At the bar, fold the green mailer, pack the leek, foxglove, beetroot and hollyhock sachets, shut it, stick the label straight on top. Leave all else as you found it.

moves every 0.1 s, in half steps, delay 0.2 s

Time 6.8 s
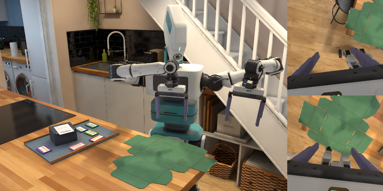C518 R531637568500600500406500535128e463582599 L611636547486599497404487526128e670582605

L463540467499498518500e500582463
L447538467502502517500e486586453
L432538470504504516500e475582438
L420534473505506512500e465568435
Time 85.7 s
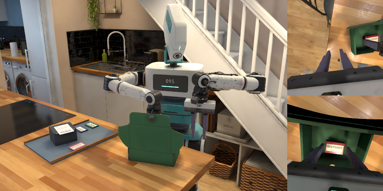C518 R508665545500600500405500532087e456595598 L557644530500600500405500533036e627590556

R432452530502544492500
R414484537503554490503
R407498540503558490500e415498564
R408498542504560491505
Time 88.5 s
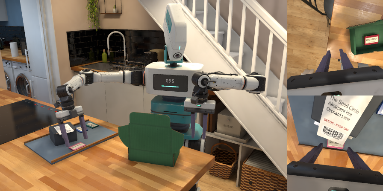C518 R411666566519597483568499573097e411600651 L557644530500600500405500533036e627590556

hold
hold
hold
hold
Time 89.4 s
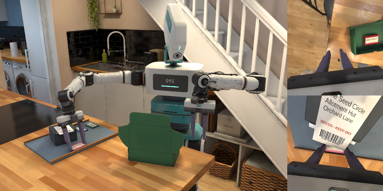C518 R411670566518597482568500573074e411602651 L557644530500600500405500533036e627590556

R537402500501514498500
R572426500500524500500
R599462501500532500500e500478515
R614492501500536500500e502480509
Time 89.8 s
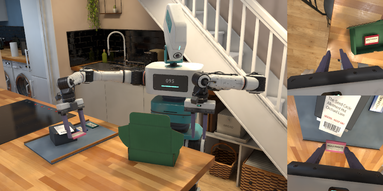C518 R414652566518597481572500569074e411596652 L557644530500600500405500533036e627590556

R618504500500538500500e504486493
R618504498501540498500
R617506494501540498500
R617506487501540498500
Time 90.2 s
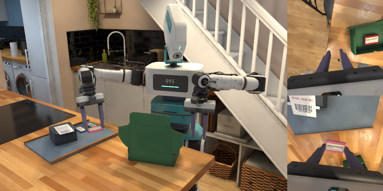C518 R438647566511597477588501548074e412592654 L557644530500600500405500533036e627590556

R614508474501540498500
R612510461501538498500e547468409
R609512454501538498500e561466402
R606510451499538498500
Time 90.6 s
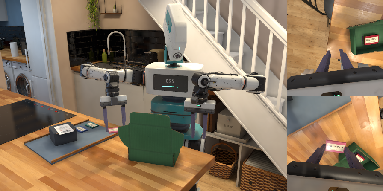C518 R464649563504597475598501519074e417588640 L557644530500600500405500533036e627590556

R606512450499536498500
R606512450498536499500
R606510450498536499500
R599510456498534499500
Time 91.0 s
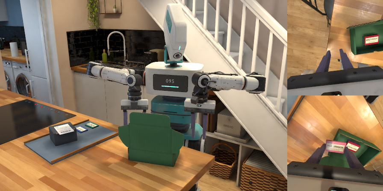C518 R488652552497597475600500491074e433582618 L557644530500600500405500533036e627590556

R559508472498522499500
R519502491
hold
hold
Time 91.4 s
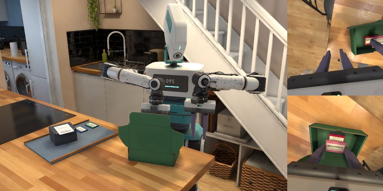C518 R508654543491597476595501468074e453581603 L558644530500600500405500533036e627590556

R499536498 L495478495500524500500
R501570498 L488456491500550500500
R498564499 L482448491500558500500
R498536499501500498513 L482450491500558500500
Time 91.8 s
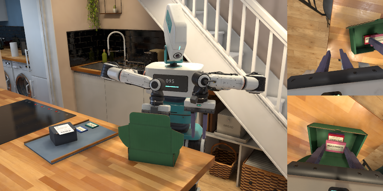C518 R508657543491596475595500468074e453582603 L557642529500600500408500540036e626590556

R499516502 L482452489500558500500e471468501
R500496500e502492501 L481456487500558500500e470460504
R500458500 L475464485498556499500e465474499
R498418501499496502506 L471472484498556499500e463480499
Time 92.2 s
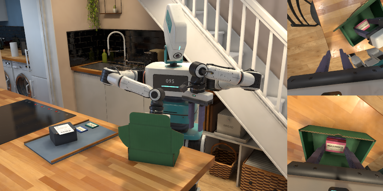C518 R507666543492597476595500468074e452587602 L553631527500600500435499576036e620585555

R486400513503476503500 L467480483500558500500e457484497
R472400526509456504486 L461488482500558500500e453490496
R457416528511446505500 L456496478500558500500
R450432524511442505493 L453502475498558499500
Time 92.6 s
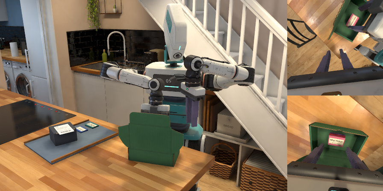C518 R506651544493597476597501475087e451580605 L547624523500600500473499596036e611579555

R445446521509442504500 L451504475498558499500
R443456520509442504493 L454504478499554502500
R441460522511442505500 L473502487499532502500
R441462520511442505493 L493502494498510499500
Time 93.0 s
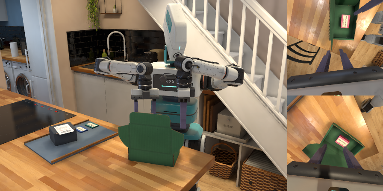C518 R496635550499598481598505518066e441576613 L537624518500600501517499598036e598580554

R443464512511442507500
R445468504511440507493
R453476483511440505500
R458488462511442505493
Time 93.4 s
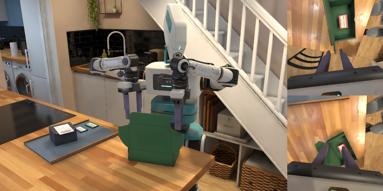C518 R483626554502599489580505559052e435577618 L533625517500600500532500595036e594580554

R469502438509446506500 L500500500
R478510418507450506500
R486512434505464505500
R494506469501484502500
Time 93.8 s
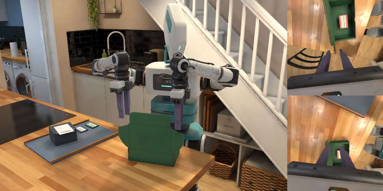C518 R473623546502600498547501588038e441578612 L533625517500600500531500595036e594580554

R498500493
R500500500498500501500
hold
R501500498
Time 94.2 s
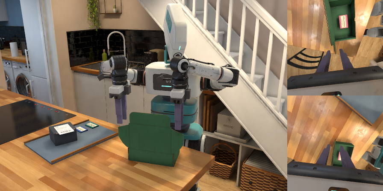C518 R471624537501600501532499595038e450579606 L533625517500600500531500595036e594580554

hold
R500508500 L500508500
R499538496504496499500 L497538495504502499500
R496564493507492498494 L498564493509502498496e494526492
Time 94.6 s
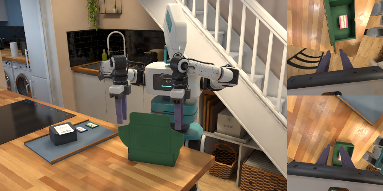C518 R471625537500600500532500595038e450579606 L533625517500600500531500595036e594580554

R498562493505496497500 L497560495
R500540500502500499462 L498540499500500500464
R501516504500500500500 L501518502
R500504500 L502504501500500500500
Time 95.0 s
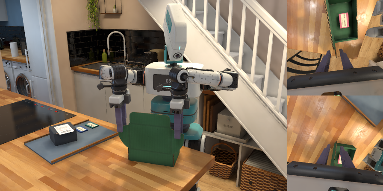C518 R471635536501600504529496596038e449584604 L533635515501600504532496595036e594585552

hold
hold
hold
R499502502500504500500 L499500502500496500500
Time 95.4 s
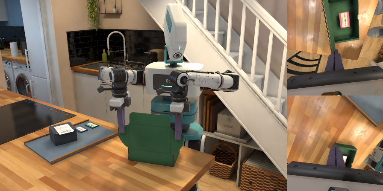C518 R471637536501600504529496596002e449585604 L533638516501600504532496595002e595586552

R502502507500522500500 L500502506500478500500
R506504510501544502500 L501504511501456498500
R510504515501568502500 L499504518499434498500
R516504519501586502500 L498504524499416498500e514490502
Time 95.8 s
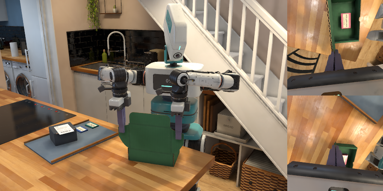C518 R472637537501600503540496592002e448585605 L533638517501600504521496598002e595586552

R521504516503598503500e496486509 L493504525499406496500
R524504512503602503500 L487504526501400496500
R525504509503602503500 L484504523501400496500
R526504503503600503500 L480504520499404496500
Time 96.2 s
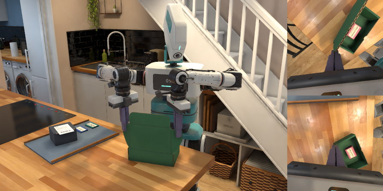C518 R475637541501600503588497548002e445583607 L533637522501600503457497590002e598584552

R525504498503594503500 L479504515499410496500e486488505
R521506499499582504500 L480506513496422499500e495486505
R514512510484548506500 L491512518482454506500
R508518523468516510500 L504518524468484512500
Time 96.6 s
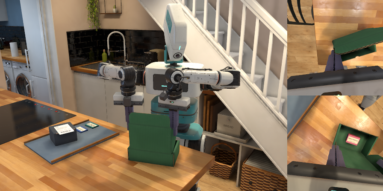C518 R481637542501600503597500478002e447581607 L529637526501600503409500541002e596582553

R508526531459504514500 L510524532457498514500
R506530531454502517500 L513530530453500514500
R506534531454502517500 L513536530452500516500
R507538529454502517500 L511540528452500516500
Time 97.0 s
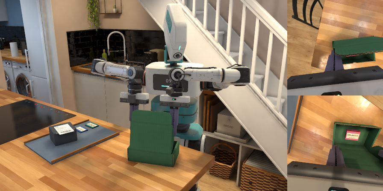C518 R484640547492596475594499465002e438578615 L529640531492596475404499529002e607580554

R505540526456502517500 L512542526455500515500
R506538522460500516516 L510540523459500514500e493512494
R505526514479500509500 L507528514479500509500e491508496
R501512504498502501500 L504514507497500503500
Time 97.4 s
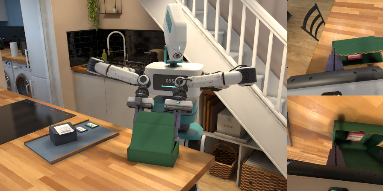C518 R485648553480577440594498465002e432577622 L531647537480577439404498529002e615581555

hold
R500502500504500499500
hold
hold
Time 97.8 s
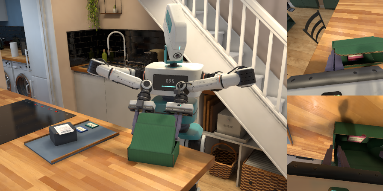C518 R486650554478573435594498465018e433578620 L532649538478571434404497529002e613581554

hold
R501496502
R508472523
R509452544501500498505
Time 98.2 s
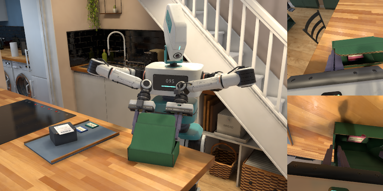C518 R486650554478573435594498465018e433578620 L532649538478571434404497529002e614581554

R476460545505504497500e472476551
R439476534510510492526e455492569
R439484511525524482500
R457484491539536471533
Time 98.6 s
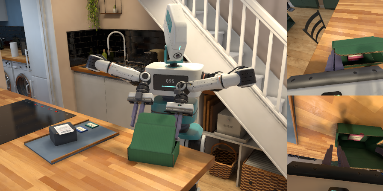C518 R483642562478575438593497463021e430574626 L532649538477571434404497529002e614581554

R473482478544540466500 L502508501
R481484478543540464522
R498486477543540464500
R518490472542540466516
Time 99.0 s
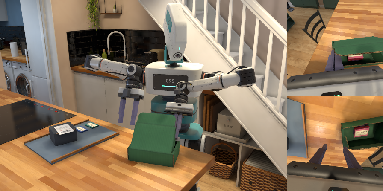C518 R474638560484593467578491438076e426574631 L532649538477572434404497529002e614581554

R555504465537534470500
R584520464529528477505
R575536481521520485500
R552546497511512490500
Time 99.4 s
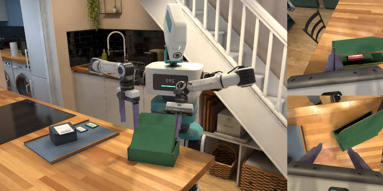C518 R482637554504600499557497418107e435577619 L531649538478572434404497529002e613581554

R524532502503506495500
R506512502
hold
hold
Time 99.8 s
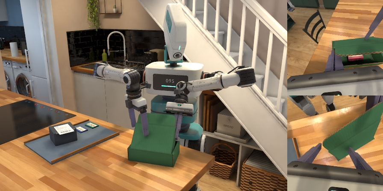C518 R491644553511599506549500413107e442581610 L532649538477571434404497529002e614581554

L501500498500500500500
hold
hold
hold
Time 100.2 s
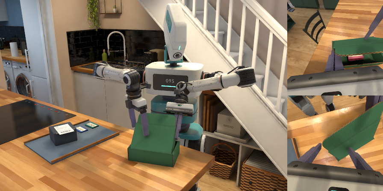C518 R491644552511599505549499413107e441581611 L532649538477571434405497530002e614581554

L501500498500500500516
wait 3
L498500499
hold
hold
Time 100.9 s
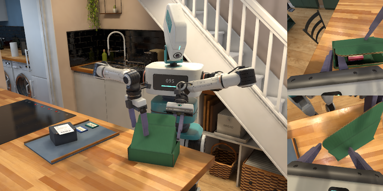C518 R491644553511599505549499413107e441581611 L532649538477571434405497530018e614581554

hold
L501500502502500501500
L509482521505500497500
L518460540
L542460528
